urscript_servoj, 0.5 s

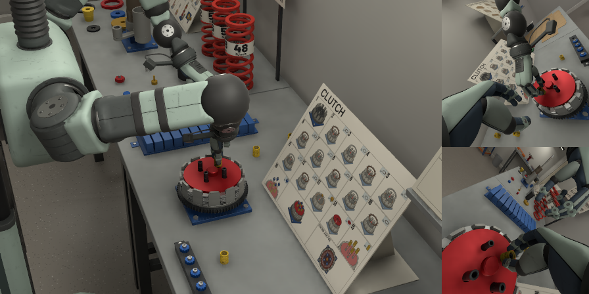R joints 110 29 50 114 20 0 -84, 426 -24 110, 0 0 -100, 25 97 0, 12, tips 13 27 105, 20 51 106, 5 51 106, -8 36 47. L joints 143 -10 -12 129 -53 10 -46, 420 70 192, -2 -18 -98, -64 76 -12, 30, tips 12 -18 104, 20 -61 106, 6 -61 105, -8 -34 55. Torso joints 698. Base. Camera 7 -1276 1054, 27 78 -57, 94 -33 -1
servoj([1.9210, 0.5092, 0.8797, 1.9933, 0.3436, -0.0066, -1.4585]) # right
rq_move(216) # right
set_thumb([0.013, 0.027, 0.105]) # right
set_index([0.020, 0.051, 0.106]) # right
set_middle([0.005, 0.051, 0.106]) # right
set_ring([-0.008, 0.036, 0.047]) # right
servoj([2.4954, -0.1710, -0.2133, 2.2442, -0.9292, 0.1688, -0.7951]) # left
rq_move(160) # left
set_thumb([0.012, -0.018, 0.104]) # left
set_index([0.020, -0.061, 0.106]) # left
set_middle([0.006, -0.061, 0.105]) # left
set_ring([-0.008, -0.034, 0.055]) # left
set_torso([0.698])
set_base([0.000, 0.000, 0.0000])

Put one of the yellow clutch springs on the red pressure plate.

servoj([1.9198, 0.5098, 0.8781, 1.9940, 0.3426, -0.0048, -1.4597]) # right
rq_move(173) # right
set_thumb([0.013, 0.018, 0.104]) # right
set_index([0.019, 0.060, 0.105]) # right
set_middle([0.005, 0.060, 0.105]) # right
set_ring([-0.008, 0.035, 0.050]) # right
rq_move(161) # left
set_index([0.020, -0.060, 0.106]) # left
set_middle([0.005, -0.060, 0.105]) # left
set_base([0.000, 0.000, -0.0002])
